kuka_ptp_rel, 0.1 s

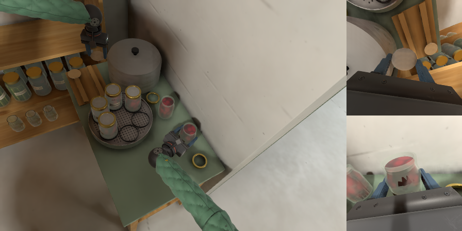R joints 64 27 -104 89 -22 -74 -67, 905 -61 890, 98 -10 -17, -10 -99 0, 76. L joints 97 52 -121 78 100 -66 55, 882 511 1004, 0 0 -100, -54 84 0, 64. Torso joints 836. Base. Camera 374 -191 1811, 51 22 -83, 61 -78 16

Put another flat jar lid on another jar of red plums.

R: PTP_REL {A1 -0.22, A2 -0.19, A3 -0.08, A4 -0.03, A5 -0.18, A6 -0.26, A7 0.08}
R: GRIP(66.4)
L: PTP_REL {A1 0.16, A2 -1.39, A3 -0.20, A4 1.06, A5 -0.15, A6 0.06, A7 1.57}
L: GRIP(54.5)
SET_torso({t1 2.6})
SET_base({forward 0.0, left 0.0, turn_left 0.04})
